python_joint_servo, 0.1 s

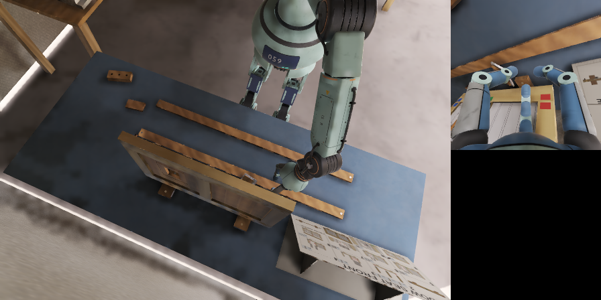R joints -23 57 80 -27 42 6, 550 169 95, 9 -25 -96, 79 61 -8, 33, tips 0 -25 147, 21 12 146, -22 12 146. Torso joints 301. Base. Camera 871 76 1026, -36 -13 -92, -39 92 3
arm.servo_j([-0.398, 0.993, 1.395, -0.480, 0.725, 0.097])
arm.gripper.move(0.033)
arm.move_thumb(0.000, -0.025, 0.147)
arm.move_index(0.021, 0.012, 0.146)
arm.move_middle(-0.022, 0.012, 0.146)
torso.move(0.301)
base.move(0.000, 0.000, 0.000)

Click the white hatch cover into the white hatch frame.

arm.servo_j([-0.437, 1.069, 1.281, -0.571, 0.895, -0.061])
